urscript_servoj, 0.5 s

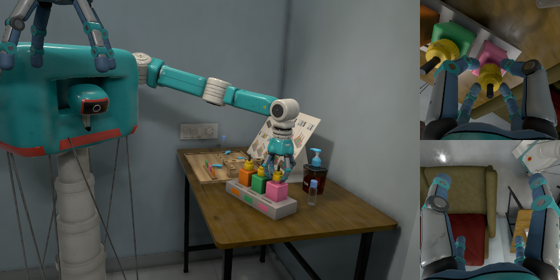R joints 110 63 -83 71 -68 106 123, 513 -319 1216, 0 0 -100, 0 100 0, 126, tips 0 -73 123, 72 0 123, 0 72 123, -72 0 123. L joints 68 37 -55 45 -107 86 69, 609 325 872, 0 0 -100, 63 77 0, 44, tips 0 29 123, 29 0 123, 0 -29 123, -28 0 123. Torso joints 459. Base. Camera 895 -562 1222, -51 82 -26, 84 53 3
servoj([1.9275, 1.1072, -1.4403, 1.2397, -1.1851, 1.8466, 2.1454]) # right
rq_move(0) # right
set_thumb([0.000, -0.073, 0.123]) # right
set_index([0.072, 0.000, 0.123]) # right
set_middle([0.000, 0.072, 0.123]) # right
set_ring([-0.072, 0.000, 0.123]) # right
servoj([1.1853, 0.6485, -0.9672, 0.7884, -1.8669, 1.5084, 1.2001]) # left
rq_move(166) # left
set_thumb([0.000, 0.029, 0.123]) # left
set_index([0.029, 0.000, 0.123]) # left
set_middle([0.000, -0.029, 0.123]) # left
set_ring([-0.028, 0.000, 0.123]) # left
set_torso([0.459])
set_base([0.000, 0.000, 0.0000])

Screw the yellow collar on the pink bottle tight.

servoj([1.1828, 0.6406, -0.9466, 0.7820, -1.8842, 1.5191, 1.6840]) # left
set_base([0.000, 0.000, 0.0002])
